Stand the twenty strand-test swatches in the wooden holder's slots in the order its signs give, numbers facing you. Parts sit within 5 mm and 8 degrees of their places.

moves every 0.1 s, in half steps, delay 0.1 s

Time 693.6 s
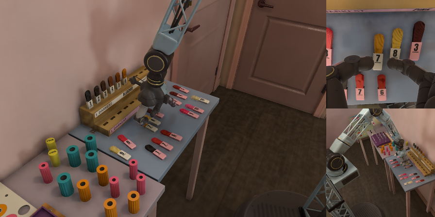C537 R494653438495600508558497582023t500476658i530622659m500522660r470625657e549483415

R497506502492502488500
hold
hold
hold
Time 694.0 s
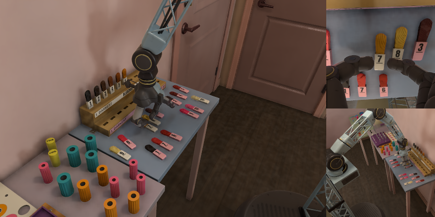C537 R494654438502600503558496581023t500476658i530622659m500522660r470625657e549485418

hold
hold
hold
hold
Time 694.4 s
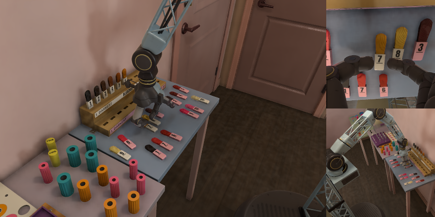C537 R494654438502600503558496581023t500476658i530622659m500522660r470625657e549485418

hold
R500510500
R499520498
R499526498
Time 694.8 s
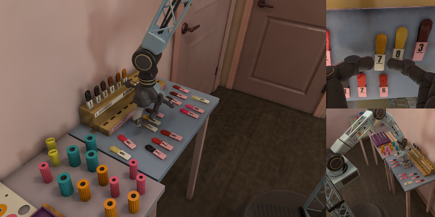C537 R494656438502600503558496581023t500476658i530622659m500522660r470625657e548487418

R500524500
R501518502
R500512500
hold
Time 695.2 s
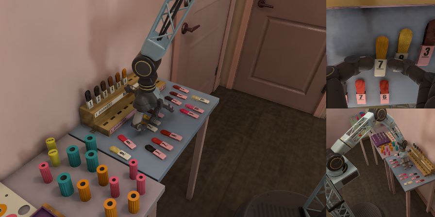C537 R493660438502600503558496581023t500476658i530622659m500522660r470625657e547490418

hold
hold
hold
R499502498t500502500i500502498m500499501
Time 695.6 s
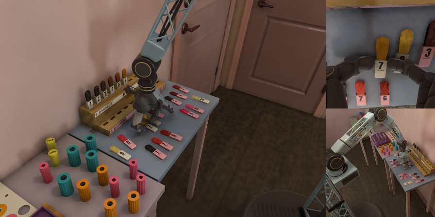C537 R493661438502600503558496581022t500476658i530622659m500521660r470625657e547490418

R498502497t500505499m500495500
R498500497502500499500
R499500498503500498500t500504500m500495500
R499500498503500498500t500499500m500499500
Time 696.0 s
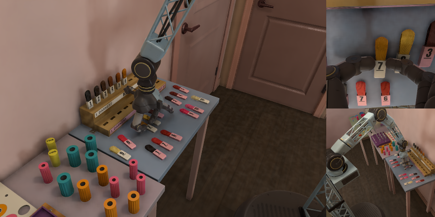C537 R493661437503600504558495581016t500479658i530621660m500518660r470625657e546491416

R499500498503500498500t500500499i500502498m500496498r500497502
R499500498503500498500t500501498i500499501m500495497r500493506
R499496498503500498500t500503499i500497502m500495498r500493506
R500494500t500504499i500496503m500494498r500493505
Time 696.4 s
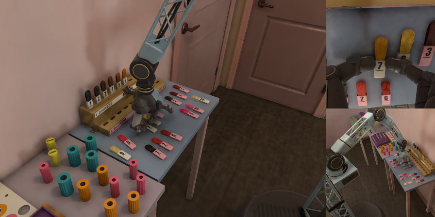C537 R493661437504600507558492581015t500479657i530620661m500517660r470620660e545491413

R500492500503500501500t500504498i500495504m500494497r500492506
R503486501505500508500t500505498i500492506m500492497r500492506
R504478502508498516500i500492506m500492496r500492505
R505470508512496523500i500493505r500492505
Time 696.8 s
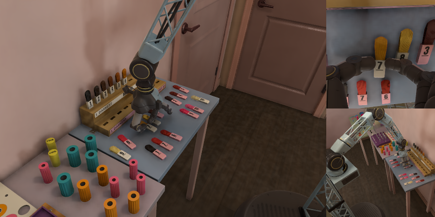C537 R493658437501600510558492581015t500479658i530613667m500517660r470611667e547487410

R505464516516494528500t500506497i500494504r500492505
R502456522518494531500r500492505
R501452531518496531500r500492504
R500450540518496531500
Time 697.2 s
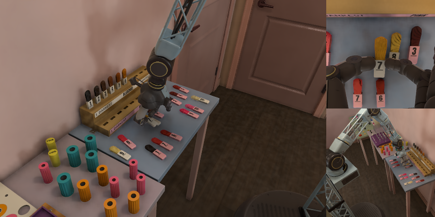C537 R493651441482597519556494582015t500479658i530607671m500517660r470603673e549479404

R495450548521496532500i500498501r500495502
R492450550521496532500
R487450554519496530500e502498466
R481456560519496530500i500498501r500498501
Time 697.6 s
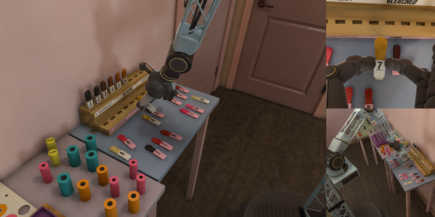C537 R491639452457585532555496584015t500479658i530604672m500517660r470596676e552473395

R477464560521496532500
R476470558521496532500
R477476560521496532500i500497501
R476484563521496532500e473560496
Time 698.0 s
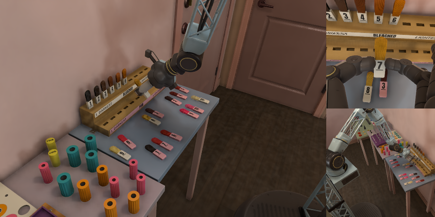C537 R486630465439568541553496585015t500479658i530603673m500517660r470594676e549479394

R476492563521498532500
R475498561521498532500i500496502
R475502561521498532500
R475508561521498532500e469600515
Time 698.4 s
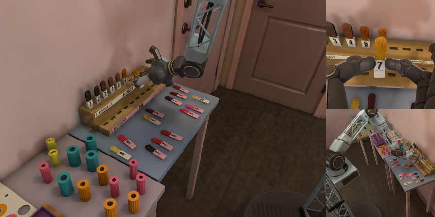C537 R480628479425546547551496586015t500479658i530598675m500517660r470594676e543494396

R475512554522498531500
R479512545523498533500
R482510538521498532500
R483512530519498530500
